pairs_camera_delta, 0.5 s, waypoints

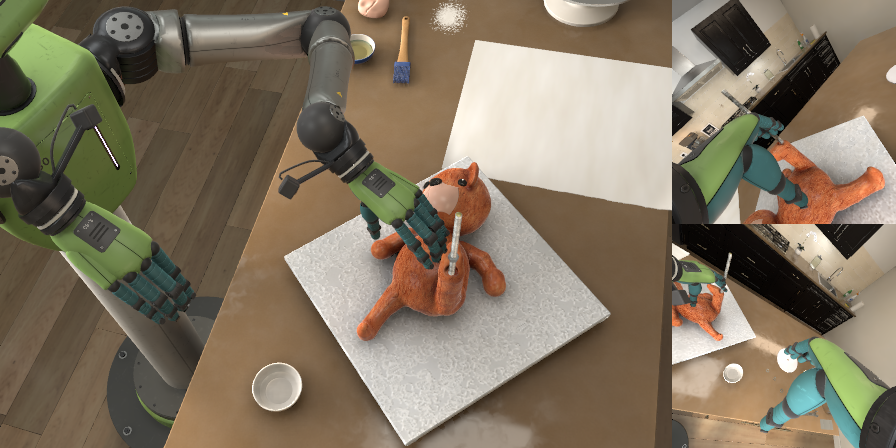R -234 66 882, 8 53 85, 88 37 -31, 96, tips 15 -12 123, 21 106 124, 4 106 125, -13 107 122, -28 104 102. L 102 34 1102, 33 68 66, -66 -33 67, 96, tips 15 12 123, 21 -106 124, 4 -106 126, -13 -107 122, -28 -104 102. Camera 1183, -8 -53 -84

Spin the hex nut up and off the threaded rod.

R: position x=+0 y=-1 z=+0 rotation rx=-0.1 ry=-0.1 rz=+0.0 | L: position x=+12 y=-1 z=-1 rotation rx=+0.0 ry=-0.1 rz=+0.2 thumb thumb_x=+0 thumb_y=+0 thumb_z=+0 index index_x=+0 index_y=+1 index_z=+0 middle middle_x=-1 middle_y=+0 middle_z=-1 ring ring_x=+0 ring_y=+0 ring_z=+0 little little_x=+0 little_y=+0 little_z=+0
